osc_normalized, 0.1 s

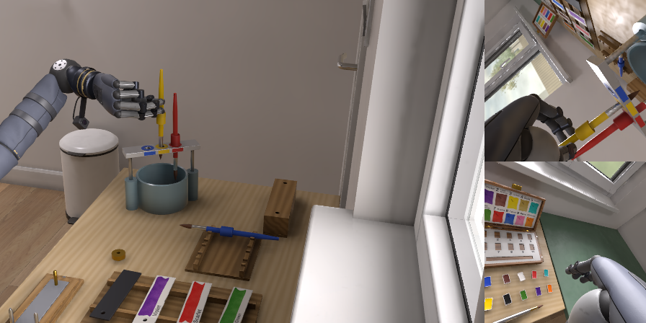R 437 61 1019, 0 0 -100, 100 0 0, 96, tips 15 -12 123, 21 106 124, 4 106 125, -13 107 122, -28 104 102. L 28 663 989, 49 87 -2, -87 49 6, 6, tips 15 -36 124, 24 -57 125, 6 -56 125, -10 -43 56, -22 -41 51. Base. Camera 1062 119 1411, -73 54 -42, 58 82 4

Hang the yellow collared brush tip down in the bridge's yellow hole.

[0.000, 0.000, 0.000, 0.000, 0.000, 0.000, -1.00, 0.000, 0.000, 0.000, 0.000, 0.000, 0.000, 0.000, 0.000, 0.000, 0.000, 0.000, 0.000, 0.000, 0.000, 0.000, 0.001, 0.001, -0.060, 0.000, 0.000, 0.000, 1.00, 0.000, 0.000, 0.000, 0.000, 0.000, 0.000, 0.000, 0.000, 0.000, 0.000, 0.000, 0.000, 0.000, 0.000, 0.000, 0.000, 0.000, 0.000]
